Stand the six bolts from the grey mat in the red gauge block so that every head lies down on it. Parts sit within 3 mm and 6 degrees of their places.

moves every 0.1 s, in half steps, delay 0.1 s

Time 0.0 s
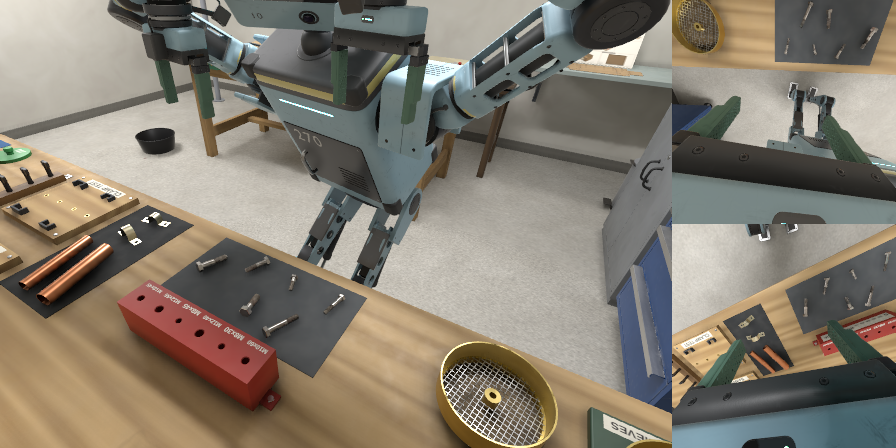C536 R434554410500600501575500434110e394517472 L512543377501600500425501566110e588505382

hold
B500500504
B500499513
B499497526
B498495539
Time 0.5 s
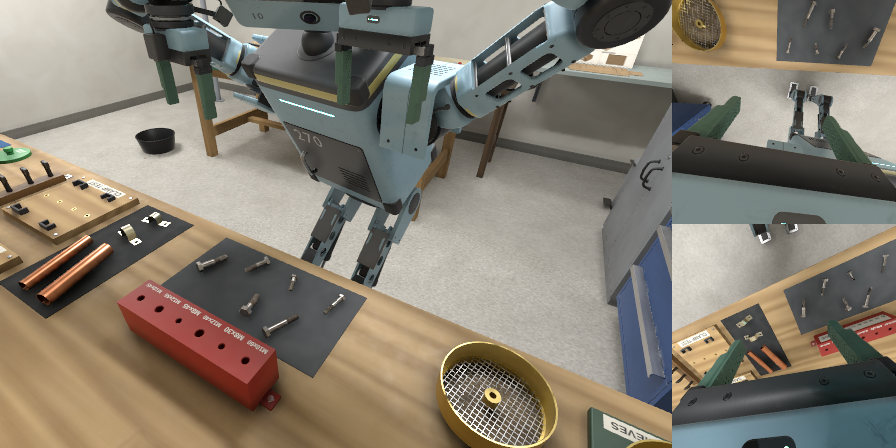C536 R436554408500600501577500436110e394517470 L515543377501600500423501564110e589505384

B498494550
B498494559
B498493567
B498492571
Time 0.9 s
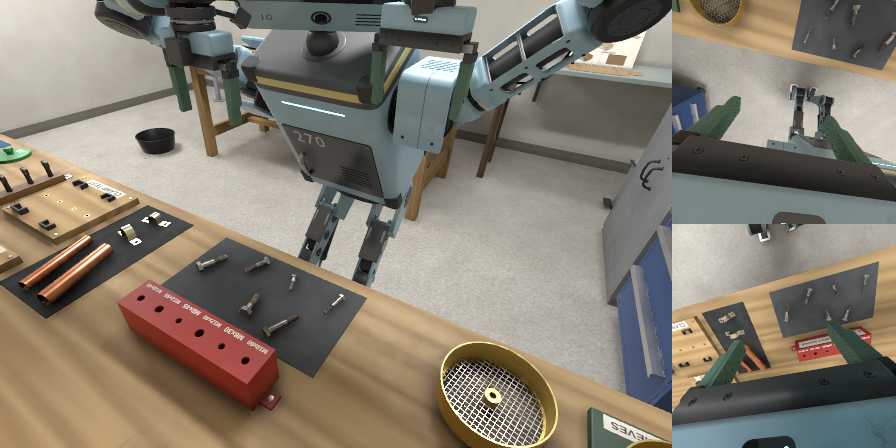C536 R448554399500600501586500449110e396517456 L531543382501600500414500551110e602505398

B498492574
B498492574
B498492571
B498493566
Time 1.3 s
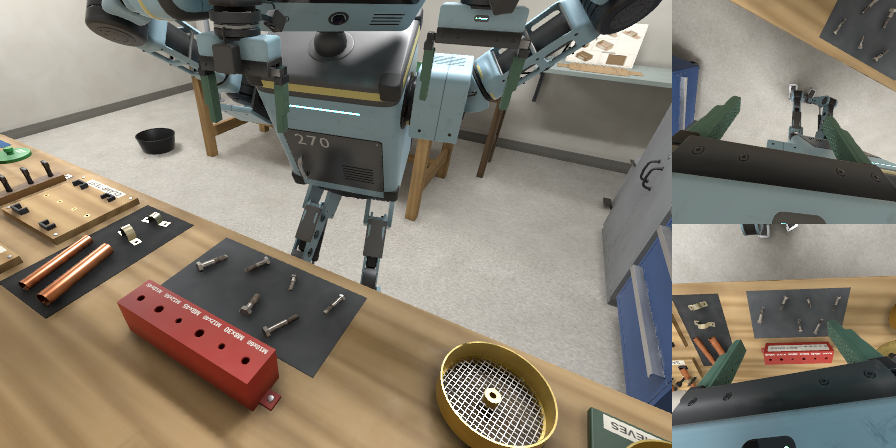C536 R467554390500600501595501470110e404517433 L551543391501600501405500530110e617505423

B498494560
B499494551
B499495540
B499497529
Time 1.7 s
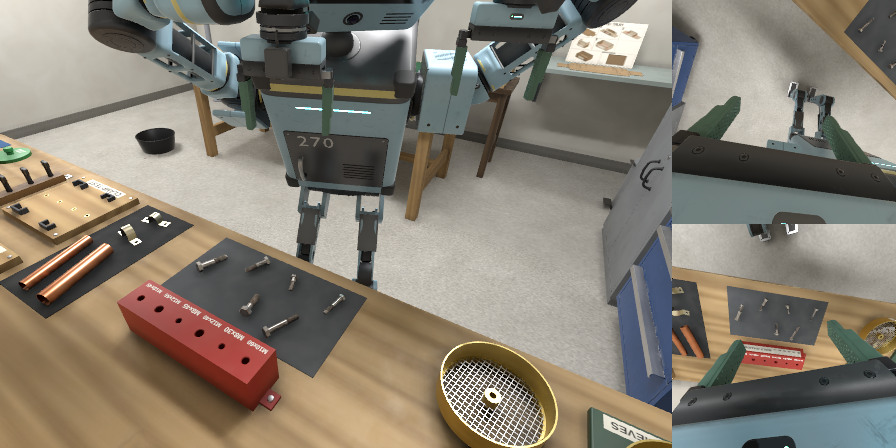C536 R482554386499600501599501487110e413517416 L565543402500600501401500513110e624505446

B499499516
hold
hold
hold
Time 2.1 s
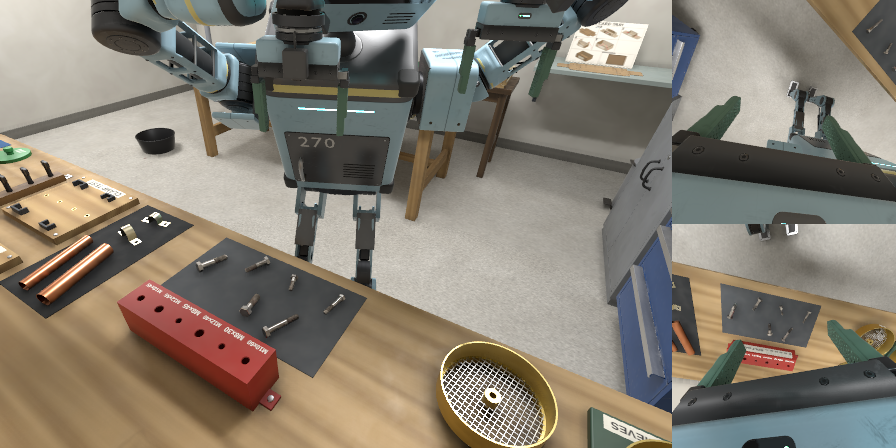C536 R486554385500600501600501491110e417517412 L569543405500600501400500509110e626505454

hold
hold
R498518500498500500481
R496538497496500499461
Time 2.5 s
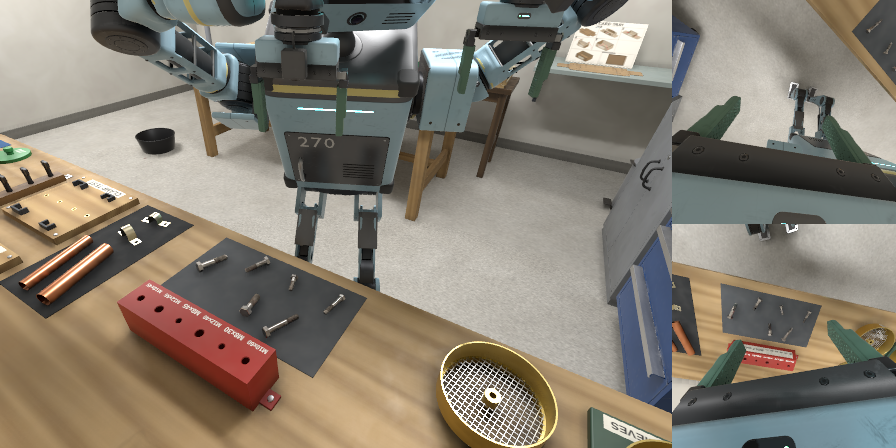C536 R486554385500600500600500491110e417517412 L568543405501600501400501509110e626505453

R495558495496502501500
R493574495496502501460
R493592493494502501472e479534489
R491604493492502501467e479536489
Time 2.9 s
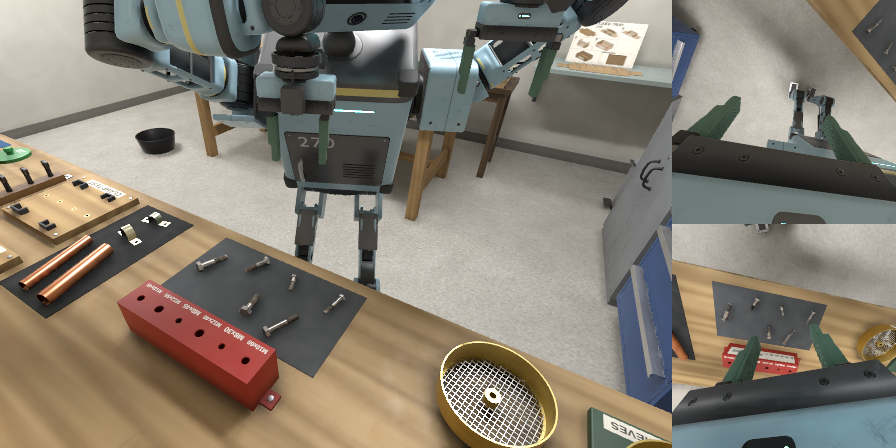C536 R485569384499600497599501490059e413523410 L568543405501600501400501509110e626505453

R491606493490502501500e479540489
R491608491490502501490e484544487
R491608491492502501500e488546486
R491604493492502501500e490546486
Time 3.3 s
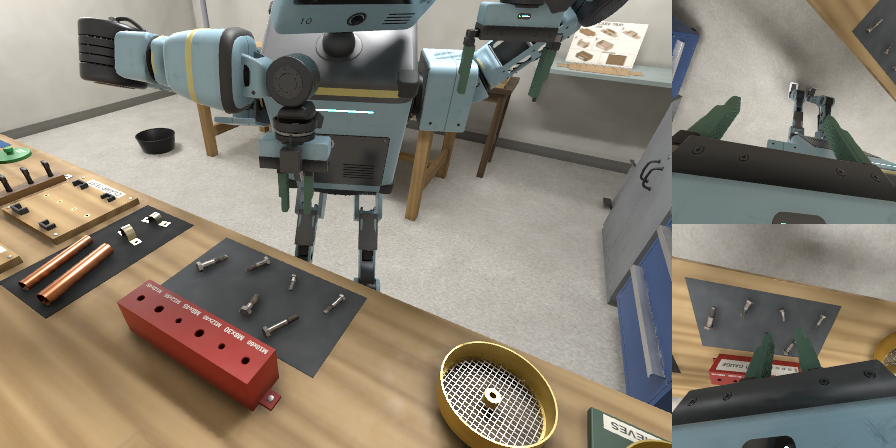C536 R483593382498599490599501488029e410531407 L568543405501600501400500509110e626505453

R493592493e494544487
R493580493496500499500e497538490
R495558495496500499500
R498538498496500499500
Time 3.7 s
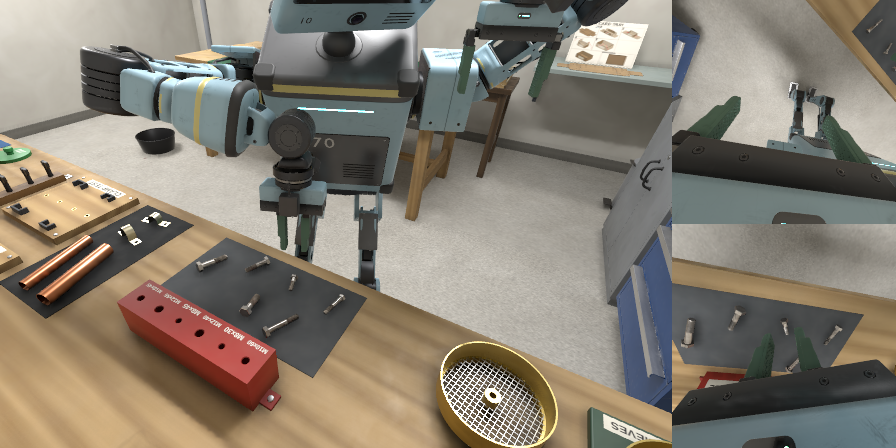C536 R481612381498599486599500488029e409541404 L568543405501600501400501509110e626505453

R500516498
hold
hold
R499518496
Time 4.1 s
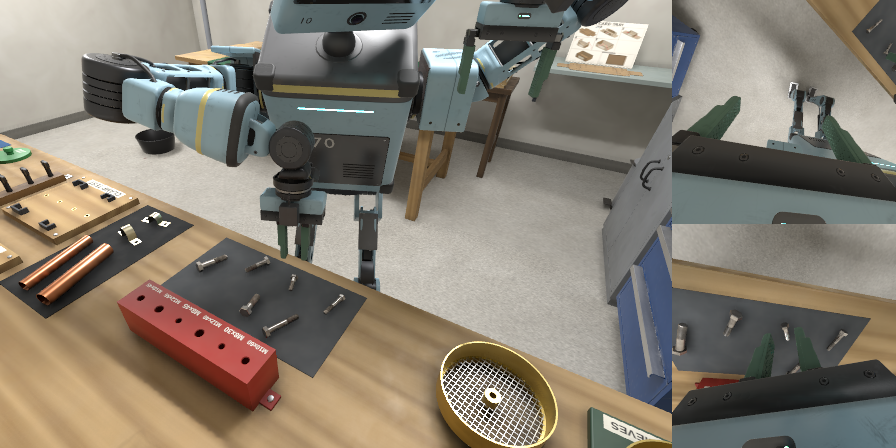C536 R481615381498599485599500487029e408543404 L568543405501600501400501509110e626505453

R499536494
R501542494
R501540494
R499532496
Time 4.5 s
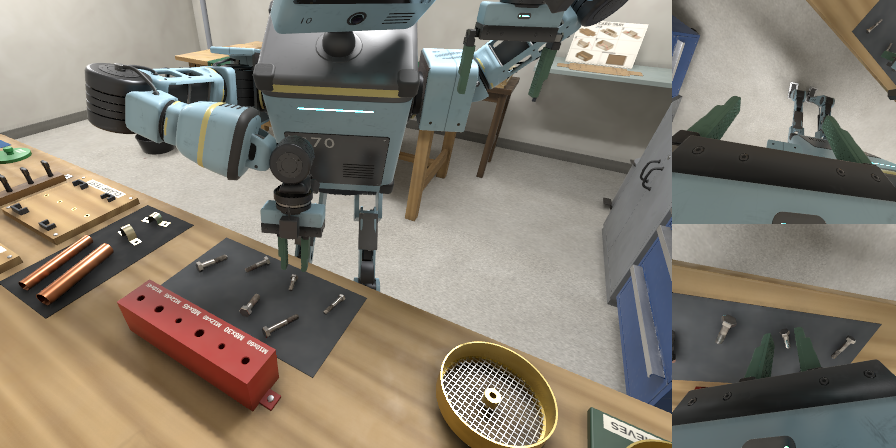C536 R481623379498599485599500487029e409547403 L568543405501600501400501509110e626505453

R498524498
R500516498
R500510498
hold
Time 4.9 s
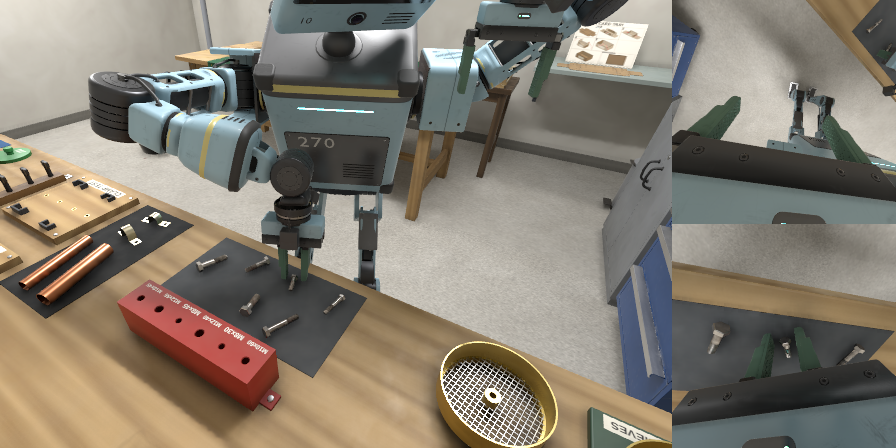C536 R481628379498599485599500488029e409551402 L568543405501600501400501509110e626505453

R500502500502500500471
hold
R500502500500500500500
hold
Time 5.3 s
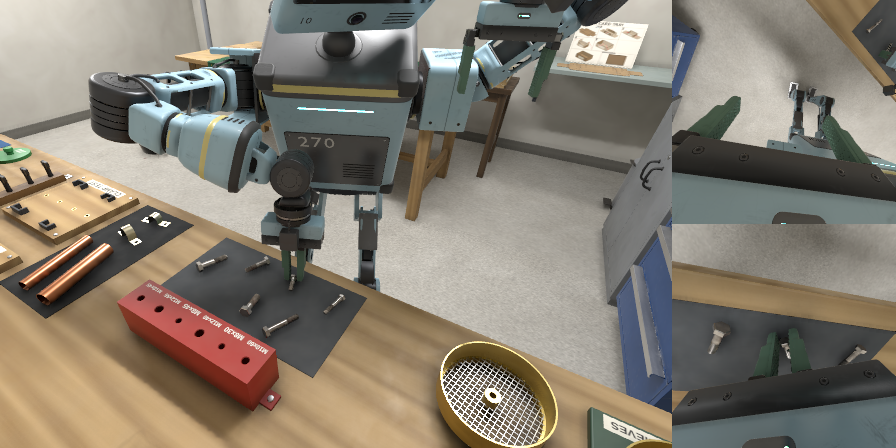C536 R481628379498599485599500487014e410551402 L568543405501600501400501509110e626505453

hold
hold
hold
R501490496498510502500
R497476492494522501500
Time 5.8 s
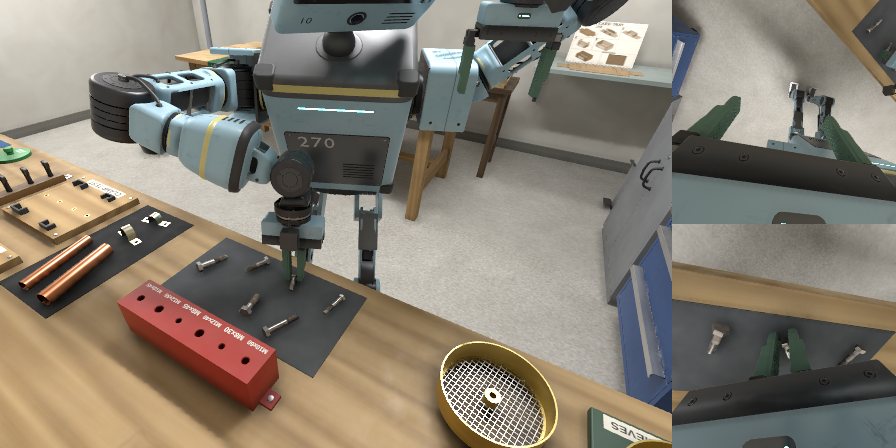C536 R481627379497599485599500486014e410551402 L568543405501600501400501509110e626505453

R494464483490534501500
R489458476486548500500e508468503
R485458467480560499500e514466502
R482460459476566498500e512472502
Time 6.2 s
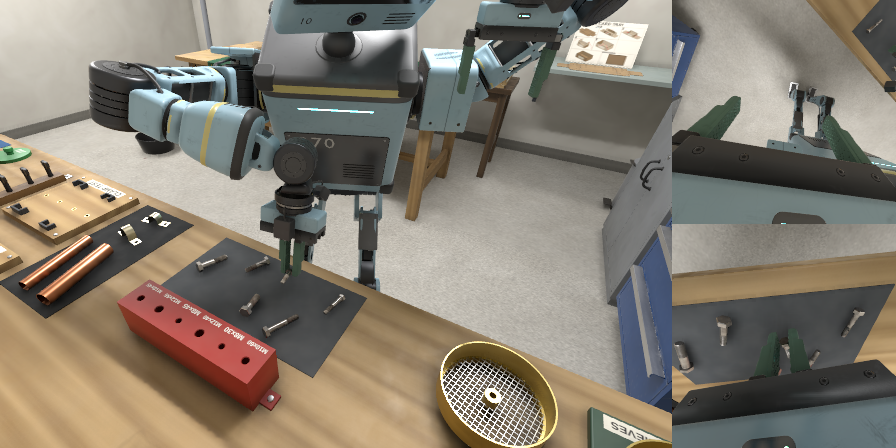C536 R479620375491597478590498457014e411546402 L568543405501600501400501509110e626505453

R484464457472570496500e514476500
R484468459471572494500
R483472461467570491500
R483476461465568489500
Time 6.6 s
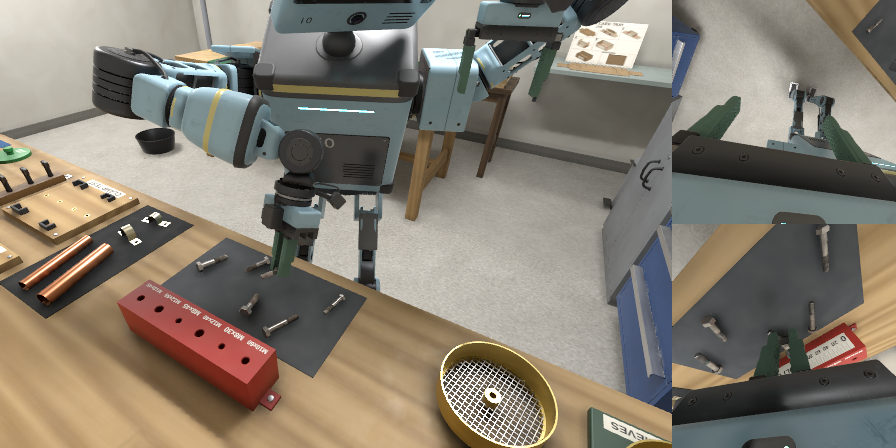C536 R475612365479591465556482419014e414541402 L568543405501600501400501509110e626505453

R483476463464566487500
R485478463462564484500
R485480463458562482500
R485482465457562479500
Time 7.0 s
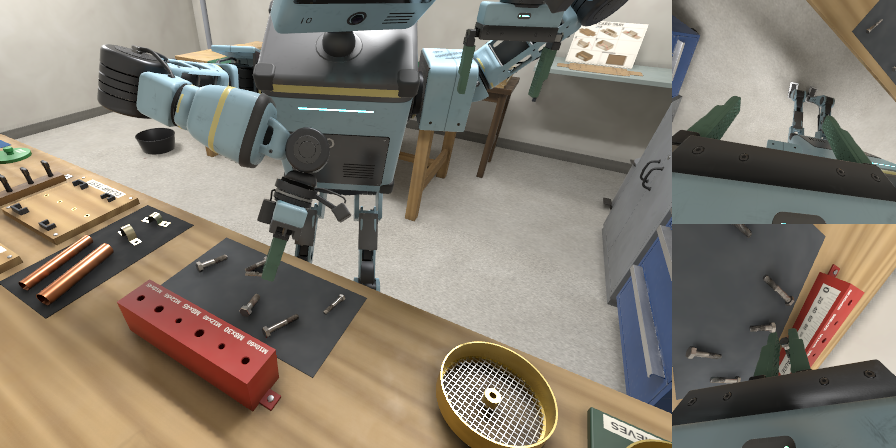C536 R472607357468583454508454412014e417540401 L568543405501600501400501509110e626505453

R485482465455560477500
R485482465453558477500e517504494
R485484465451554475500
R485484465449552472500
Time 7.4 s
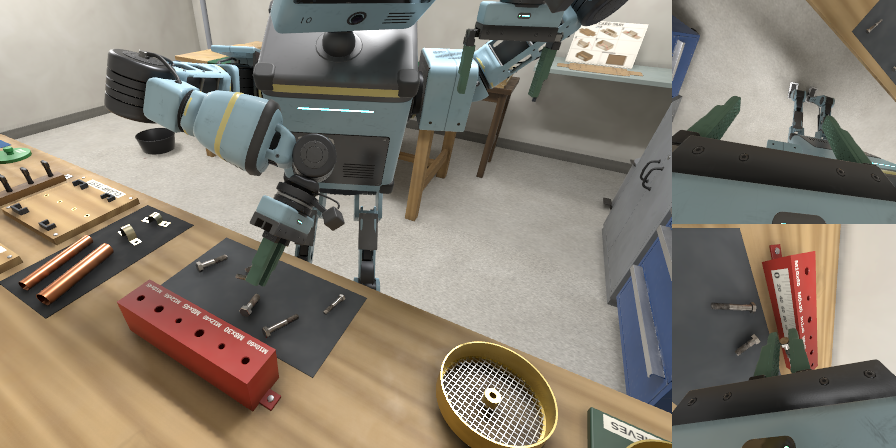C536 R468603349458571443464429439014e420542400 L568543405501600501400501509110e626505453

R485486465448550470500
R485484463448548470500
R485486463446544470500
R485488463444542468500e517502496
